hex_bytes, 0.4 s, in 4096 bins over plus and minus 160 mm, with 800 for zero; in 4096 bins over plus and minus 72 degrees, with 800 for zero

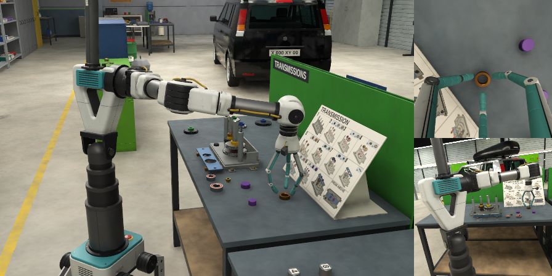R 270 632 1322, 0 100 0, -67 0 74, 48, tips 0 -30 200, 26 15 200, -26 15 200. Base. Camera 665, 0 32 95, 100 0 0

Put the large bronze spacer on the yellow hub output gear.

8007F58B7800800800B9B800800800800800800800800800800800800
